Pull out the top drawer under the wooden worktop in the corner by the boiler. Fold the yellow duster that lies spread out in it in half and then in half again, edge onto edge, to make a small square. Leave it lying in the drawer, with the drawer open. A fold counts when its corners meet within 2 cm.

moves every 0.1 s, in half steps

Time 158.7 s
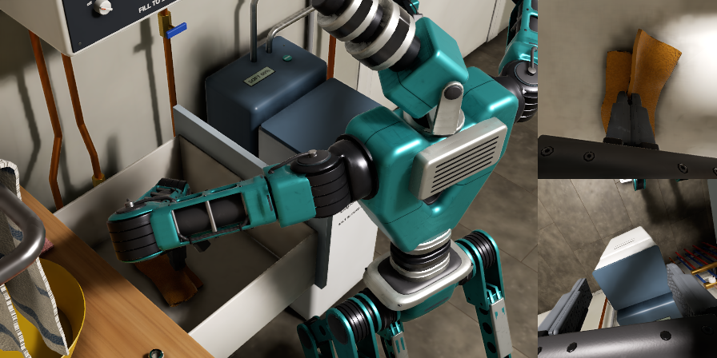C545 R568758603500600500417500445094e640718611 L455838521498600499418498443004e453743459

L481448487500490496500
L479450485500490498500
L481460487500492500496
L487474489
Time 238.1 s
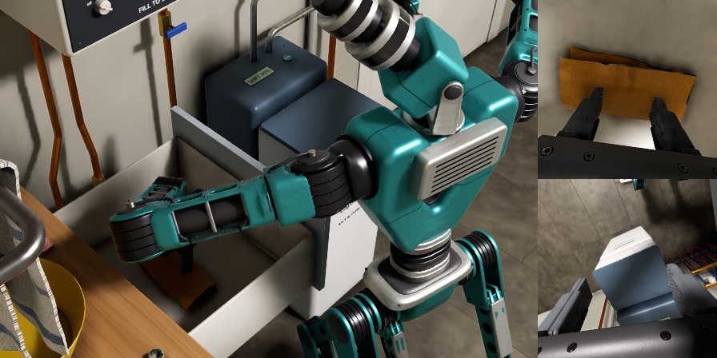C545 R568758603500600500417500445094e640718611 L455841524500600500566500425059e453746463

L500510500
hold
hold
L498508500
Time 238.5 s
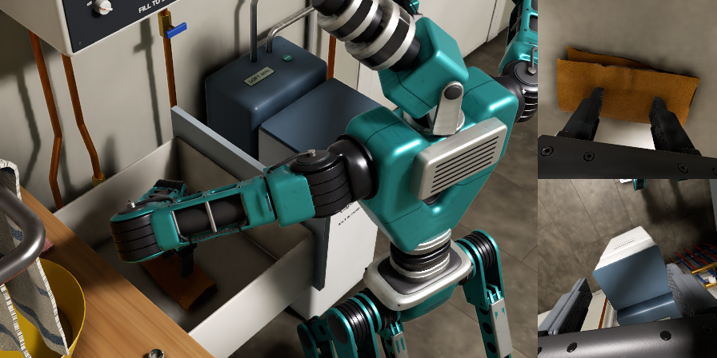C545 R568758603500600500417500445094e640718611 L455843524500600500566500425059e453747463

L498516500
L500524500
L502528500
L500524500
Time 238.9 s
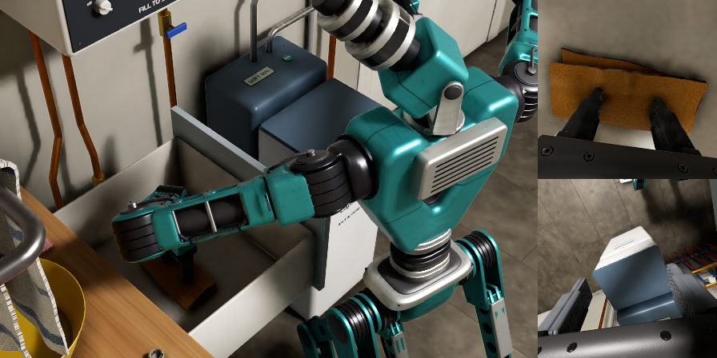C545 R568758603500600500417500445094e640718611 L455847524500600500566500425059e453749465

L500518500
L500510500
hold
hold
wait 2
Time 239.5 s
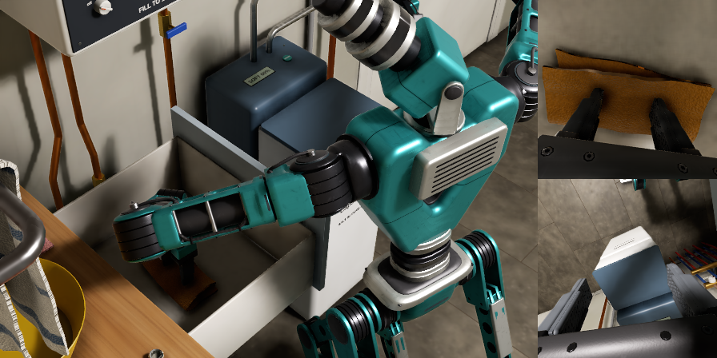C545 R568758603500600500417500445094e640718611 L455850524500600500566500425059e453750466

L500492500
L500478502
L498470504500508500500
L496466506498520500503
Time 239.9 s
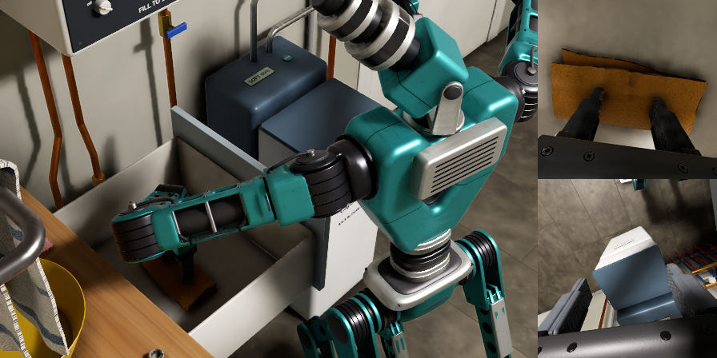C545 R568758603500600500417500445094e640718611 L455846524500600500564500423059e453748464

L493476508496528500500
L493488510496532500504
L493496510496534500500e497496516
L491500511498536502500e497496518
